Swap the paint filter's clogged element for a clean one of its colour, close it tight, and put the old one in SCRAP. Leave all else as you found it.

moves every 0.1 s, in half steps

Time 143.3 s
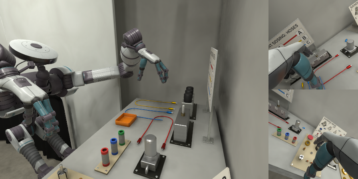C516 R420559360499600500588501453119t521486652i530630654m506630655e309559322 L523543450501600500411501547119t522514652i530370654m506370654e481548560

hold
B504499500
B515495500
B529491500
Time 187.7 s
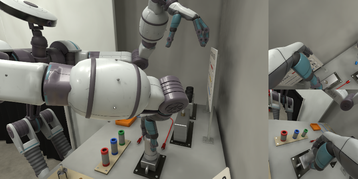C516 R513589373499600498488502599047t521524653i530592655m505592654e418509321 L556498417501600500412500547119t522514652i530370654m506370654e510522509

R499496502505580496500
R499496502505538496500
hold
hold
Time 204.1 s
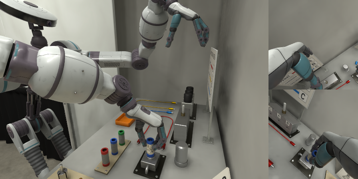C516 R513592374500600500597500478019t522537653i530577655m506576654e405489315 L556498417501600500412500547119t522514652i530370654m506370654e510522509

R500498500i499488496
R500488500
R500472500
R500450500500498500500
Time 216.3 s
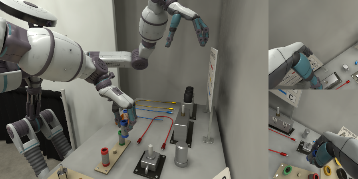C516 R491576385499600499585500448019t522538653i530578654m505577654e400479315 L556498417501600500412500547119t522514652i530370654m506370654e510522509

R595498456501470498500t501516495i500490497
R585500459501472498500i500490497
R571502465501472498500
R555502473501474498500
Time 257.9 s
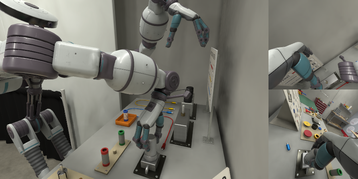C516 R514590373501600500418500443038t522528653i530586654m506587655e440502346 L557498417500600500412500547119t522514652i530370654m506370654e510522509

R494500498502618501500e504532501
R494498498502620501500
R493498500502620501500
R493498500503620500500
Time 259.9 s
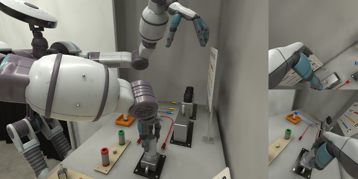C516 R512591374499600500543500590040t520528653i531587654m505589655e405500312 L556498417501600500412500547119t522514652i530370654m506370654e510522509

R500498500498494499500m500501500
R500498500500492500500t500500499i500501500
R500500500500482500500t500497500i500503500m500503500
R500502497500448500500
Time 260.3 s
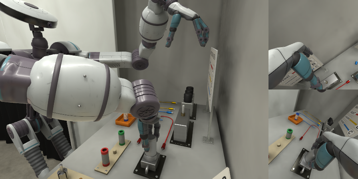C516 R512590374500600500537500593044t520526653i531589654m505591655e406501313 L556498417501600500412500547119t522514652i530370654m506370654e510522509

R501502496500410500500i500501500
R502502497499388502500i499500500m500500499
R506502499499382502500i499500500m500499500
R503502502499380502500t501500500i499501500e602514590
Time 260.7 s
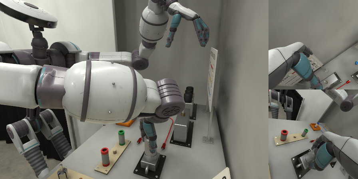C516 R512590373501600500469500595047t520524653i530591654m505592654e420510322 L557498417501600500412500547119t522514652i530370654m506370654e510522509

R502500501496378502500
R502498501494378501500m501500500
R502502501496380502500
R504502501496380502500
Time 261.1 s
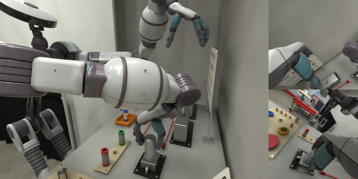C516 R513590373501600502409500542048t521524653i530592654m506592655e436511339 L556498417501600500412500547119t522514652i530370654m506370654e510522509

R504500501494380501500e540470554
R503500502494380501500
R502498501494380501500
R502498501496380499500e500450507
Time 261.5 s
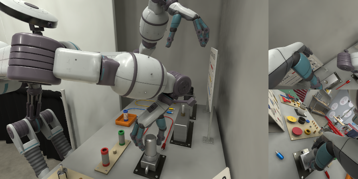C516 R513591373500600502408500462048t522524653i530592654m506592655e440505346 L557498417500600500412500547119t522514652i530370654m506370654e510522509

R502498501497380498500
R500500503497380498500
R500500503497380498500e464442468
R500498503498380499500
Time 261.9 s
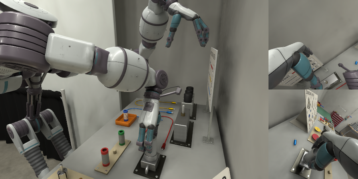C516 R514591373499600500465500406048t522524653i530592654m506592655e436494342 L556498417500600500412500547119t522514652i530370654m506370654e510522509

R500498503498380499500
R498500503500380497500
R498500503501378498500e421470429
R496498502501378498500
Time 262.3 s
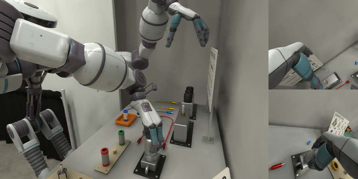C516 R514591374499600499545500411048t521524653i530592654m506592655e424487331 L556498417500600500412500547119t522514652i530370654m506370654e510522509

R496498502502380497500e404488422
R494498501504384498500
R494498501504390498500e418498442
R494500501504406498500
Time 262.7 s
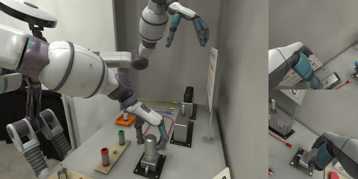C516 R513591374498600498595501470048t521524653i530592654m506592655e408485318 L556498417501600500412500547119t522514652i530370654m506370654e510522509

R497500500504426498500
R500498500504438498500e478472496
R499498502503442500500
R500496500503456500500e497466510
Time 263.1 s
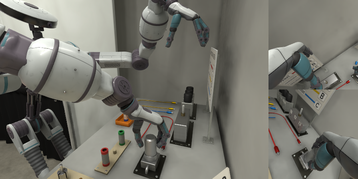C516 R513591374499600498599501517048t521524653i530592654m506592655e403480316 L556498417501600500412500547119t522514652i530370654m506370654e510522509

hold
hold
hold
R500500500501500498500
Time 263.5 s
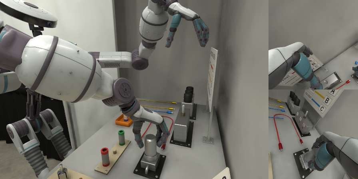C516 R513590374499600499597501526048t521524653i530592654m506592655e403478317 L556498417500600500412500547119t522514652i530370654m506370654e510522509

hold
hold
R500502500t500502500i500498500m500497500e498508496
R500502500500502500500t500505500i500495500m500494500e496516492
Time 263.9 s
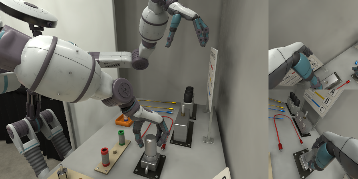C516 R513590375500600500597500526047t522524653i530592654m506591655e402479316 L556498417501600500412500547119t522514652i530370654m506370654e510522509

R500502500500504500500e494522488
R500500500500506500500t500504500i500501500m500500499e491524486
R498500499500508500500i500498500m500497499e494524488
R498502499500514500500t501514497i500491498m500494498e495532486
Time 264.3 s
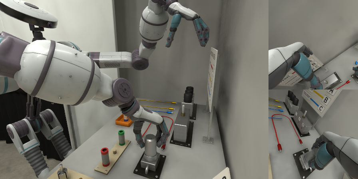C516 R513591375500600500598500522042t521528653i530590655m506590655e401484314 L556498417500600500412500547119t522514652i530370654m506370654e510523509

R500500500500538500500t502522494i500484496m500490497e495556479
R502502501500562500500t502524494i500483496m500489497e499588477 Le501500498
R501502498500582500500t502524494i499483496m500489497e516586489
R502498497500594500500
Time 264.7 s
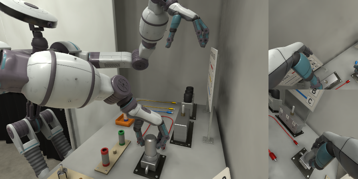C516 R513591375499600501599501485038t522530653i531588654m506588654e401497310 L556498417501600500412500547119t522514652i530370654m506370654e510522509

R503500500497604500500
R503500500497610500500e588500560
R502500497497612500500
R501500496499614502500e593496576
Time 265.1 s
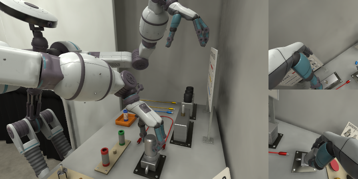C516 R514591375501600501563501423038t523529653i530587654m505587654e415500320 L557497418501600500412500547119t522514652i530370654m506370654e510522509

R499502494498614503500
R498500496498614503500e583516576
R498502496498614503500e575492580
R498502496498612503500t499525493i499485496m501492498e568474583
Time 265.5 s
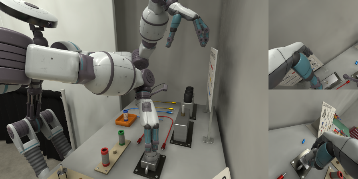C516 R514591374501600501490501401038t523528653i530587654m505587654e431501334 L557498417500600500412500547119t522514652i530370654m506370654e510522509

R498500496498612503500e557490572
R495500496499612504500e542520551
R495500496500614503500e532516541
R495500496502614501500
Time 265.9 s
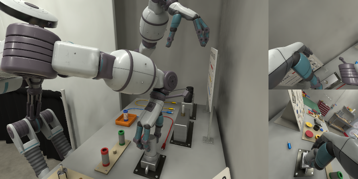C516 R514591373500600500423500437038t522528653i530586654m506587654e440501346 L557498417500600500412500547119t522514652i530370654m506370654e510522509

R494500498502614501500
R494500498502612501500
R494500498502612501500e486532475
R494500501502612501500
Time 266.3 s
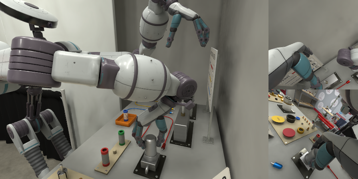C516 R513591373500600499400500510038t519528653i530585654m506587655e440508344 L557498417501600500412500547119t522514652i530370654m506370654e510522509

R493498502503614500500
R495498504504614498500t507526493i499488497
R496498505504606498500
R499498504504568498500t514527494m500490497
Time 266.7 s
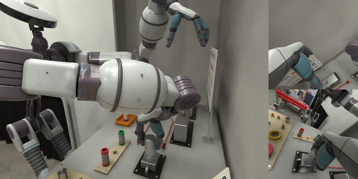C516 R512591373499600499434500575038t510528652i531584654m506588655e431511332 L556498417501600500412500547119t522514652i530370654m506370654e510522509

R500496503502530497500
Rt515527494m500488497
R504498505501504498500
R504498505t517527493
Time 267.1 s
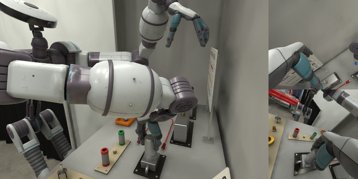C516 R512591373499600499443500582037t513528652i531583654m507589655e428511329 L556498417501600500412500547119t522514652i530370654m506370654e510522509

R504498505501522498500
R502498507501550498500t518528493m499488496
R505496506502554497500t509526494
R508496506t502521495m500487496
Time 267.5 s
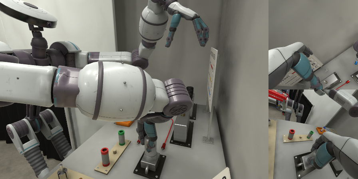C516 R510591372498600499463500593026t531537651i530579653m506589655e423511324 L556497417501600500412500547119t522514652i530370654m506370654e510522509

R514496505501512496500t494516495i499492497m500489496
hold
hold
R516496505501500496500t495510497i499495499m500492498
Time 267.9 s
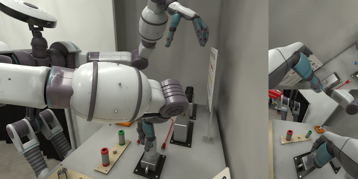C516 R510591373498600499467500594024t531539651i530578652m506589655e421511323 L556497417501600500412501547119t522514652i530370654m506370654e510522509

R516494505501498496500t499503500i500499500m500498500
Rt500499500i500501500m500501500
R515494506500500497500
R512494504t497500500
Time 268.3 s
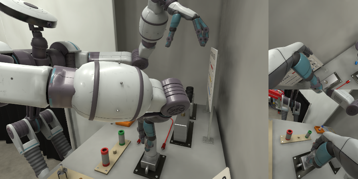C516 R511591373499600500465500594029t535536652i531581653m506590655e422511324 L556498417501600500412500547119t522514652i530370654m506370654e510522509

R509492502t496500500i499499500m500501500
R509482502t495498500i499501500m500504500
R509472502t491491500i499508500m500507500
R507454500500492497500t487484500i499514500m500509499
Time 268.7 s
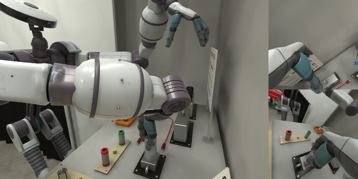C516 R512588373499600500466500594039t532530652i530586654m506594655e422509324 L556498417501600500412500547119t522514652i530370654m506370654e510522509

R503440500501486498500t485480500i499519500m500509500
R490424497500478500500t491482500i500514501m500510500
R474416491500474500500t499489501i500510501m500510500
R456412485498472499500
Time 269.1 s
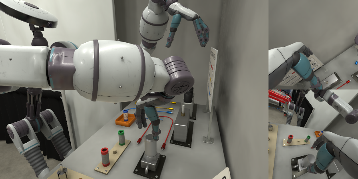C516 R510574373500600500454500589077t519509653i529605655m506607655e422503324 L557498417500600500412500547119t522514652i530370654m506370654e510522509

R445418480500472500500i500503500m500502500
R444426481500470500500t501500500
R450438483499472502500
R461456486499476502500
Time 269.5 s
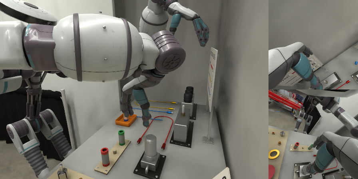C516 R500559369501600500437501578080t521508653i529608655m506609655e415496320 L556498417501600500412500547119t522514652i530370654m506370654e510522509

R473468490500480503500
R485484494500488503500
R494494498
hold
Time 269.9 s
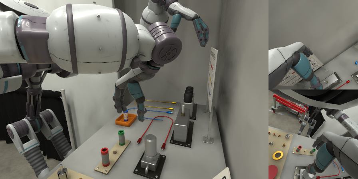C516 R496554367500600500431500572080t521508653i529608655m506609655e414494319 L556498417500600500412500547119t522514652i530370654m506370654e510522509

hold
hold
hold
hold
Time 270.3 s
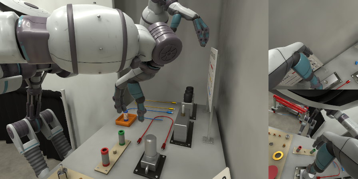C516 R496554368500600500431500572080t521508653i529608655m506609655e414494320 L556498417501600500412500547119t522514652i530370654m506370654e510522509

hold
hold
hold
